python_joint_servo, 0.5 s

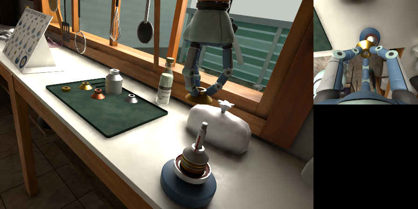R joints 10 22 76 -1 68 85, 557 -102 226, 10 -6 -99, -7 -100 5, 22, tips 0 -18 147, 16 10 147, -18 10 146. Torso joints 280. Base. Camera 326 -442 351, 34 84 -41, 94 -30 16
arm.servo_j([0.168, 0.390, 1.320, -0.018, 1.193, 1.477])
arm.gripper.move(0.022)
arm.move_thumb(0.000, -0.018, 0.147)
arm.move_index(0.016, 0.010, 0.147)
arm.move_middle(-0.018, 0.010, 0.146)
torso.move(0.280)
base.move(0.000, 0.000, 0.000)

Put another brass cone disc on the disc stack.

arm.servo_j([0.245, 0.496, 1.174, -0.019, 1.322, 1.757])
arm.gripper.move(0.007)
arm.move_thumb(0.000, -0.013, 0.145)
arm.move_index(0.008, 0.006, 0.143)
arm.move_middle(-0.011, 0.006, 0.143)
